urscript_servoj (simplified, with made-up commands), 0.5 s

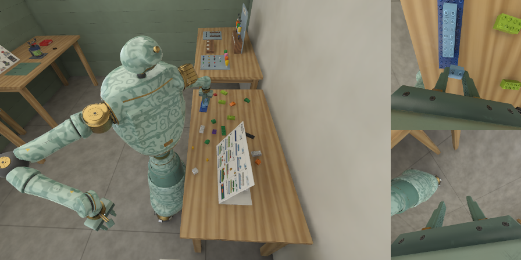R joints 67 93 -92 125 -128 79 164, 282 -432 223, 1 0 -100, 48 -88 1, 50. L joints -48 1 73 97 79 -97 77, -133 556 88, 1 2 -100, 86 51 2, 31. Torso joints 437. Base. Camera 733 -282 1087, -52 42 -74, 66 75 -3
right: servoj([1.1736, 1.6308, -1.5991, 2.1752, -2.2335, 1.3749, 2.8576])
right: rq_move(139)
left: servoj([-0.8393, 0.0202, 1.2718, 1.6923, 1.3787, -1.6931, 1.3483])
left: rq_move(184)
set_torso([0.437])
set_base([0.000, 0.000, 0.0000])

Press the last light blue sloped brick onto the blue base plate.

right: servoj([1.1725, 1.6300, -1.6003, 2.1736, -2.2333, 1.3725, 2.8580])
left: servoj([-0.7937, -0.0126, 1.2772, 1.5847, 1.2941, -1.5950, 1.3549])
left: rq_move(252)
